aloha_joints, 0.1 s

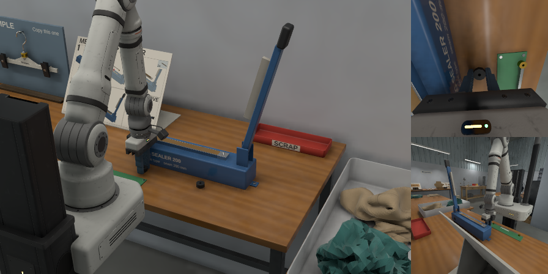R joints -6 34 140 -3 7 -80, 384 33 816, -1 -1 -100, -100 3 1, 25. Torso joints 522. Base. Camera -928 -828 1803, 78 38 -49, 43 -90 -1
[-0.105, 0.590, 2.451, -0.044, 0.114, -1.396, 0.23, 0.522, 0.000, 0.000, 0.000]

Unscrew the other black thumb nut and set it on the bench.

[-0.105, 0.589, 2.449, -0.045, 0.118, -1.395, 0.15, 0.521, 0.000, 0.000, 0.000]
